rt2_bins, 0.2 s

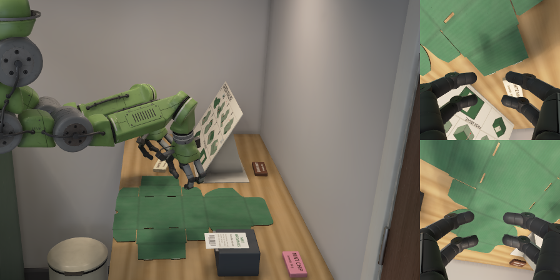R 548 -161 152, 16 14 -98, -13 98 12, 39, tips 18 -30 136, 18 26 129, -18 26 129, -18 -26 129. L 599 141 99, 30 7 -95, -53 84 -11, 39, tips 18 29 136, 18 -26 129, -18 -26 129, -18 25 129. Base. Camera -105 -1445 861, 46 81 -37, 88 -48 4

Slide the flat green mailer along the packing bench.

0 126 104 96 131 124 91 160 128 128 123 128 133 129 128 133 129 128 123 129 148 101 113 129 120 62 163 128 128 125 128 123 129 128 123 129 128 133 129 128 128 128
